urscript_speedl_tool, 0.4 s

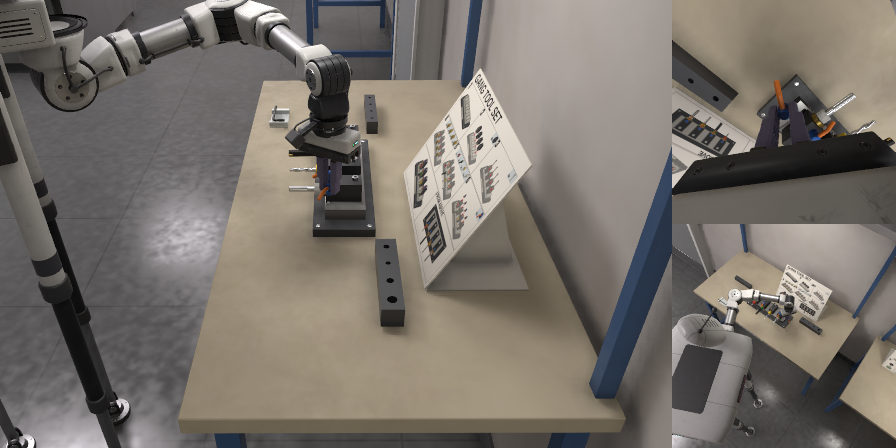R -15 624 1019, 0 100 0, -85 0 52, 15. Base. Camera 1610, 0 57 82, 100 0 0

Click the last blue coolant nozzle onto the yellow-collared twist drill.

speedl(in_tool([-0.180, 0.112, -0.072, 0.00, 0.00, 1.24]), a=5)
rq_move(255)
set_base([0.000, 0.000, 0.000])
